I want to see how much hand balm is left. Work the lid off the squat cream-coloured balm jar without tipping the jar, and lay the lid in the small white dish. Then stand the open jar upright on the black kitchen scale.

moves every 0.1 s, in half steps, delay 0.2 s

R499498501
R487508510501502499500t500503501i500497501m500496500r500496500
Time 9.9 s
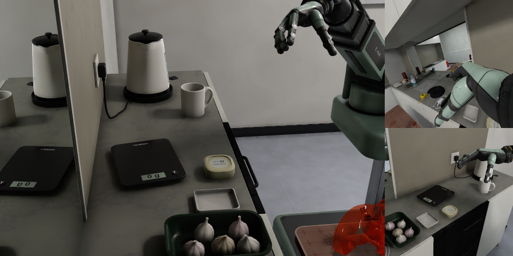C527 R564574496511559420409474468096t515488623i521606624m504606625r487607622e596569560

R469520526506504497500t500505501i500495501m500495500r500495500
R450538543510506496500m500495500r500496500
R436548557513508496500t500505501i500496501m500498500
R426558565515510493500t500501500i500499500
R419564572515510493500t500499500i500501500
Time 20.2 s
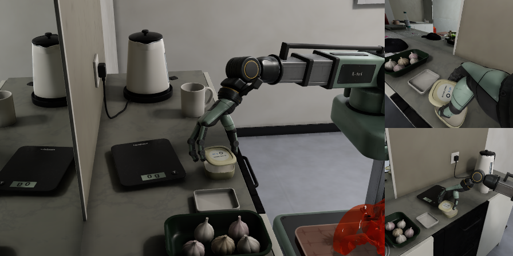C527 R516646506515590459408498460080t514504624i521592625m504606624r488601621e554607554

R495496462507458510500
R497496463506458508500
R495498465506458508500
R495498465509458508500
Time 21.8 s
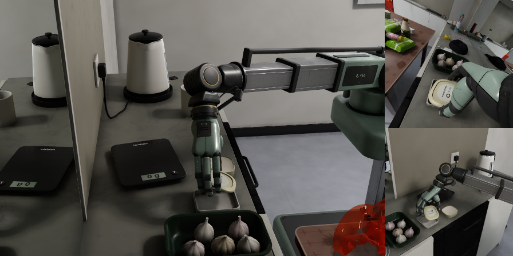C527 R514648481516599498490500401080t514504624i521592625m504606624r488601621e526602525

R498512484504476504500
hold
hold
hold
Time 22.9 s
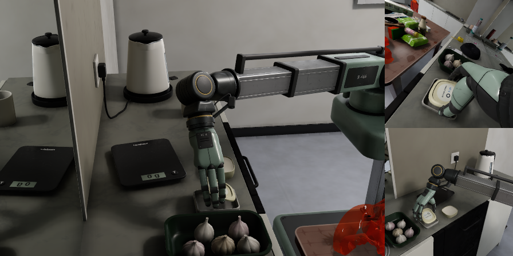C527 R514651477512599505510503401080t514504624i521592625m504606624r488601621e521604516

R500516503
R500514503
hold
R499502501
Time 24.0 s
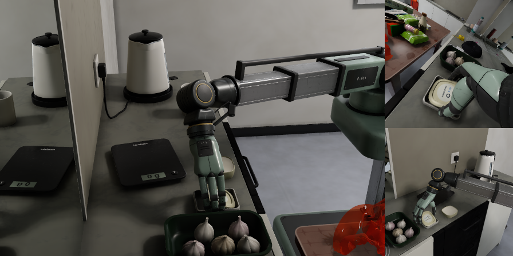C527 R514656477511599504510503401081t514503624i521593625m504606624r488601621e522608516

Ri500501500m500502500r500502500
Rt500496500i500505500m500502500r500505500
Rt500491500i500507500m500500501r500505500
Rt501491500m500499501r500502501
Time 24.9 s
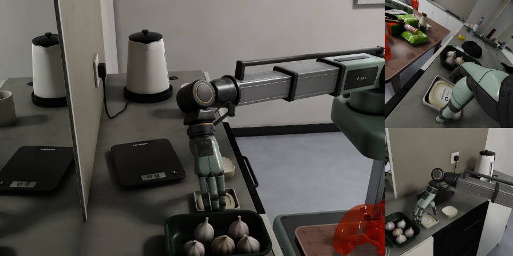C527 R514656477511599504510503401096t515492624i521601625m504607625r488605622e522608516

Rm500498500
Rr500499500
Rm500498500
Rm500497500
R499490510t500498500i500502500m500499500r500502500
R500476523
R500468537499508499500t500499500
R501472545496524496500
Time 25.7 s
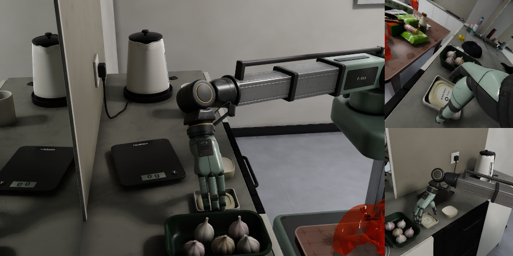C527 R514656477511599504510503401096t515492624i521602625m504603625r487602622e522608517

R501482548493538493500
R501488548491544492500
R499490547491546492500
R499492547491546492500
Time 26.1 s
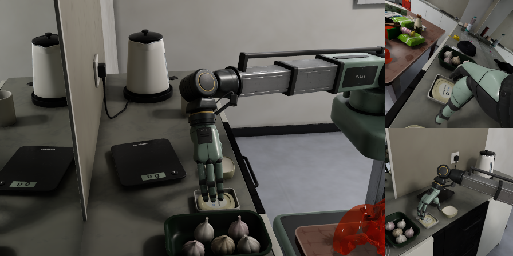C527 R514651483513599501498501400096t515490624i521603625m504604625r487603622e524605525

R501494548491546492500
R501496548491546492500
R501496548491546492500
R502496547491546492500
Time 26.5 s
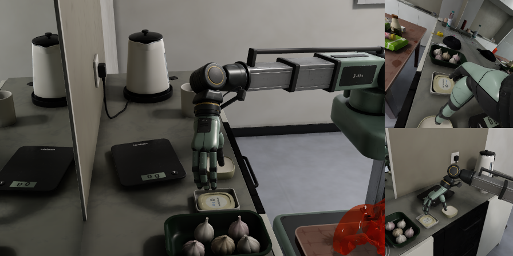C527 R514650491517598491470496405096t515491624i521603625m504604625r487603622e531606536

R501498548491546492500
R501500548491546492500
R501500548491546492500
R502500547491546492500
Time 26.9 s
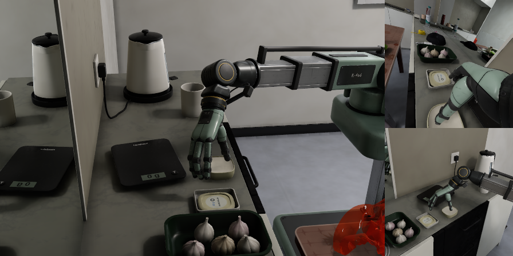C527 R515650499518596481444494417096t515491624i521603625m504604625r487603622e539607546

R502500547491546492500
R502500547491546492500
R503502548491546492500
R503502548493546490500
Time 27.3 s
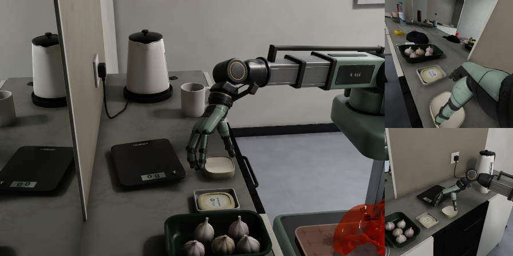C527 R515650507517594470423493437096t515491624i521603625m504604625r487603622e547609554

R503502548494544492500
R502502547493546493500
R502504547493544493500
R503504542493542493500
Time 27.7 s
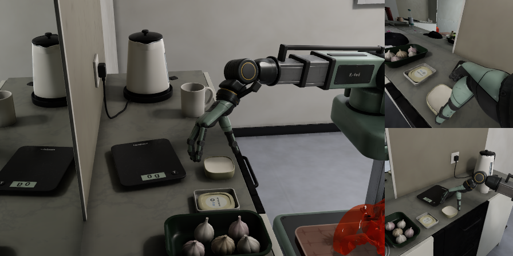C527 R516650515512591461408496461096t515491624i521603625m504604625r487603622e555610560

R502502533494532494500
R500500520497520497500
R499500507499508499500
R499500501
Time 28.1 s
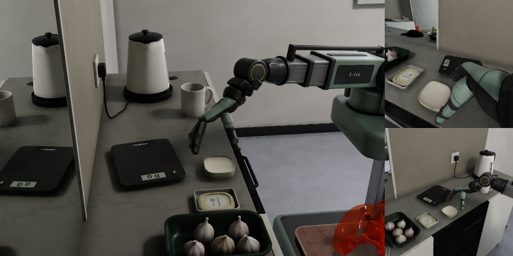C527 R516651522505589455401499486096t515491624i521603625m504604625r487603622e562611564

hold
hold
R503484486501502499500
R505472469
R506482453501504499500
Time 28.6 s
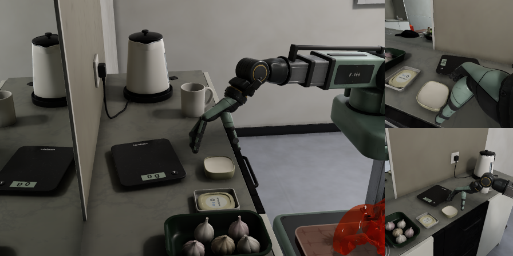C527 R516651523504589454401499489096t515491624i521603625m504604625r487603622e562611564

R506506450501504499500
R505534460
R503546475
R501546487
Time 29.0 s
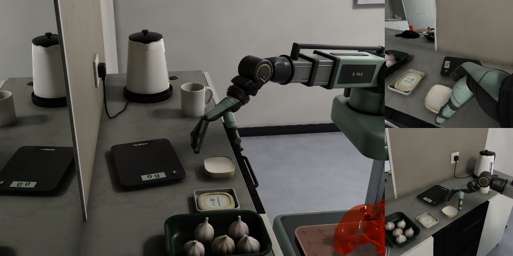C527 R517648516504589455400500491096t515491624i521603625m504604625r487603622e563609557

R500536492
R500522497
R499508499
hold
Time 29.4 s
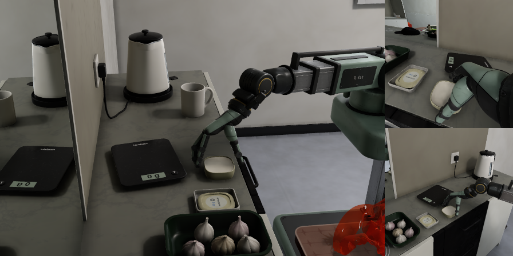C527 R517656512504589455400500492096t515491624i521603625m504604625r487603622e563615554

hold
Rt500503500i500495500m500496500r500497500
Rt500507500i500492500m500492500r500493500
Rt500509500i500490500m500490500r500491500
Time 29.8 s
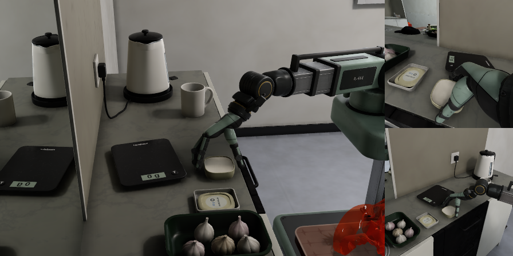C527 R517657512504589455400500492096t515491624i521603625m504604625r487603622e563616554

Rt500505500i500495500m500494500r500490500
Rt500506500i500495500m500495500r500495500
Ri500498500m500499500r500496500
Rt500514500i500493500m500496500r500496500
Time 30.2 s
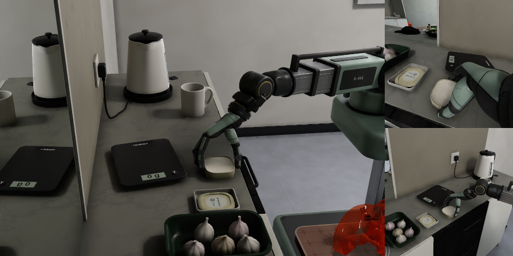C527 R517657512504589455400500492078t515500624i521592625m504594625r488592622e563616554

Rt501522500i500488501m500494500r500496500
R499494501i500488501
R499488501t501519500i500487500m500493500
R494476503t500517500i500488500
R489464503m500494500
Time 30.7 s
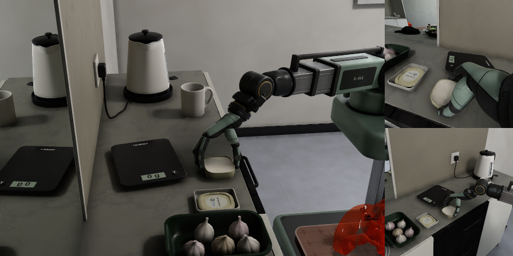C527 R517657512504589455400500492073t515504624i521591626m504592625r487589622e563616554

R477456506500502500500i500490500
R463452509t501517500m500495500
R446454515500504500500
R427458518500506500500
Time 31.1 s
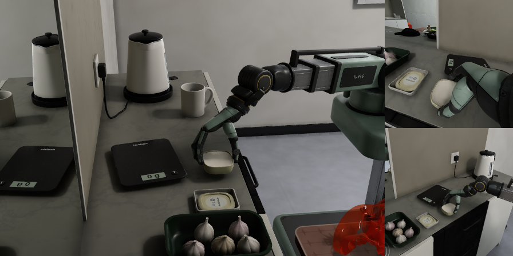C527 R516652512504589455400500492073t515503624i521590625m504591625r487589622e562612554

R413466521500510500500
R398474524500510500500
R391486525500510500500
R389494528500510500500
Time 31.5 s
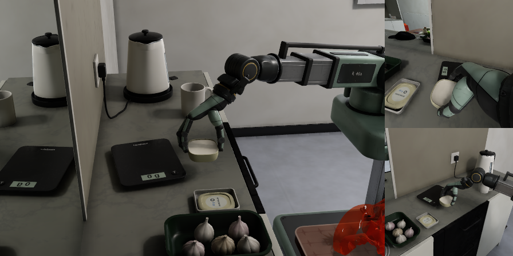C527 R504645515502589455400500495073t515503624i521590625m504591625r487589622e552606554

R394502525500510500500
R403506525500510500500t500516500
R415510521499508501500
R427512518499508501500
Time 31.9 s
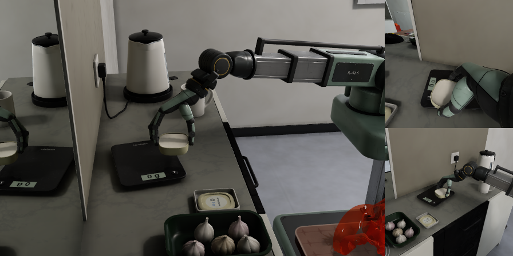C527 R485643519500589455400501501073t515503624i521590625m504591625r487589622e535604556

R441514515
R452516512501506501500
R466512509
hold
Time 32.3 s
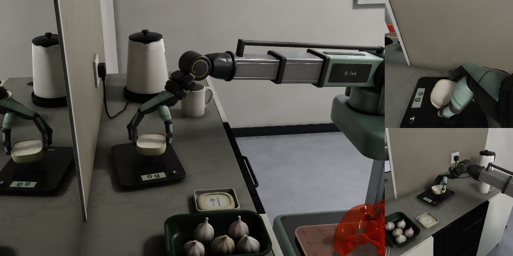C527 R472646523498589455400501506073t515503624i521590625m504591625r487589622e523606557

R494500503
hold
hold
R500508500
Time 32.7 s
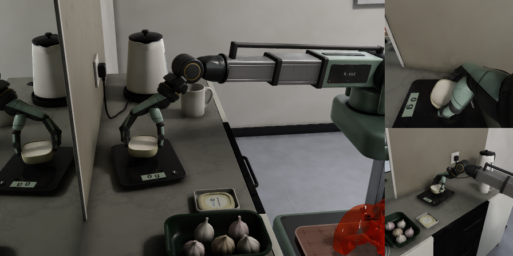C527 R467647524497589455400500508073t515503624i521590625m504591625r487589622e519607557

R500516500499502499500
R500524500
R500522500
R500520500
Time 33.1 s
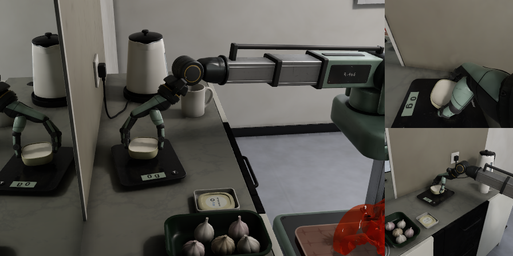C527 R467649524497589455400500508073t515503624i521590625m504591625r487589622e520608557

R499514501
hold
hold
hold
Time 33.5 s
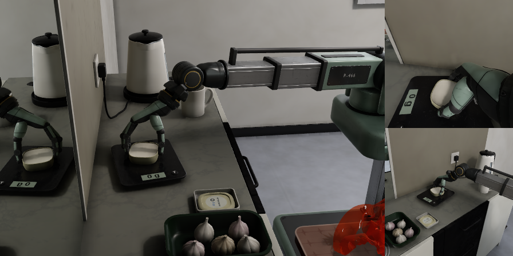C527 R467653523497589455400500509073t515503624i521590625m504591625r487589622e520612557

R500500500t500512500i499493500m500497500
Rt500504500i500498500m500499500r500499500
Rt500499500i500501500m500501500r500501500
hold
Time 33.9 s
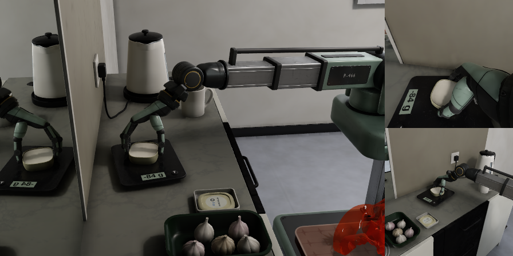C527 R467653524497589455400500509073t515502624i521590625m504591625r487589622e520612557

Ri500501500m500501500r500502500
Rt500499500i500501500m500501500r500502500
R499500501t500498500i500503500m500503500r500504500
Rt500494500i500507500m500506500r500508500
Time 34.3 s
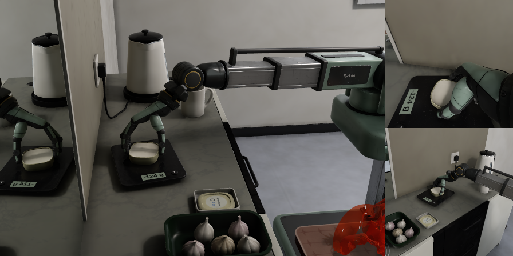C527 R467653523497589455400500509077t515500624i521592625m504592625r488590622e520612557

Rt500492500i500507501m500509500r500514499
Rt500493500m500508500r500512499
Ri500504500r500510499
Rr500502500
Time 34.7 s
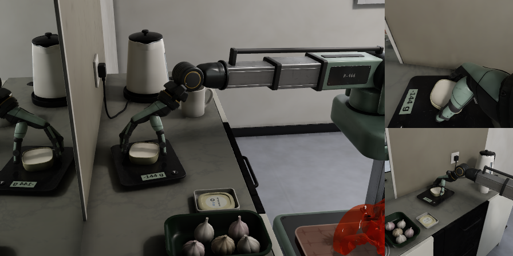C527 R467653524497589455400500509093t515492624i521601626m504600625r488602621e520612557

R500496500r500498501
R499486501
R500474503
R500456506
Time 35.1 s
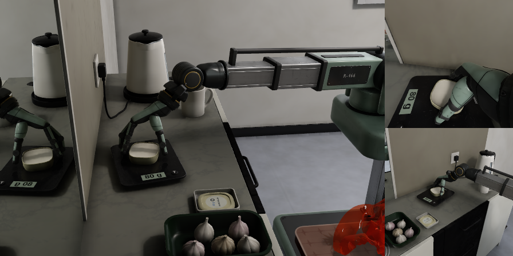C527 R467653523497589455400501509096t515491624i521602626m504603625r488605621e519612557

R500442508
R500428514
R499418518
R500414523
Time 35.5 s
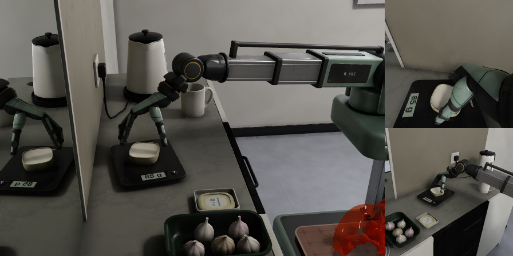C527 R467645524497589455400501509096t515491624i521602626m504603625r488604622e520607557

R500414525
R502424527
R502436524
R500460514
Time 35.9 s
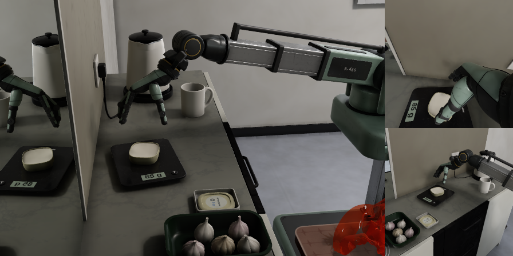C527 R468631528497589455400501509096t515491624i521602626m504603625r488604622e519594560

R499480507
hold
hold
hold
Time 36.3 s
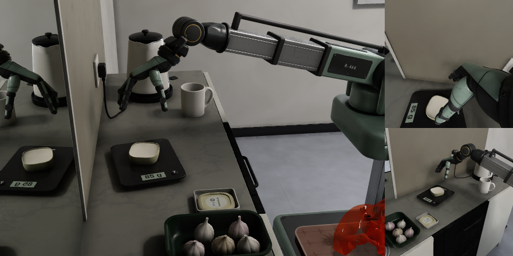C527 R468624530497589455400500509096t515491624i521602626m504603625r488604622e520587562

hold
hold
hold
hold
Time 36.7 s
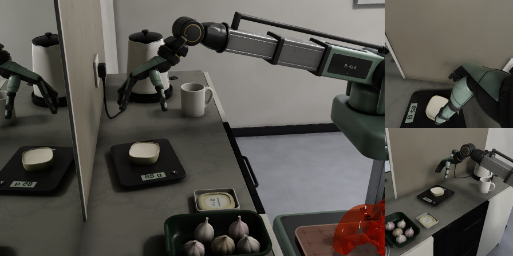C527 R468624530497589455400501509096t515491624i521602626m504603625r488604622e519587563

hold
hold
hold
hold
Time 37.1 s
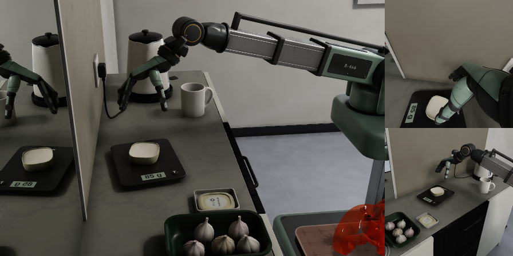C527 R468624530497589455400501509096t515491624i521602626m504603625r488604622e519587563

done
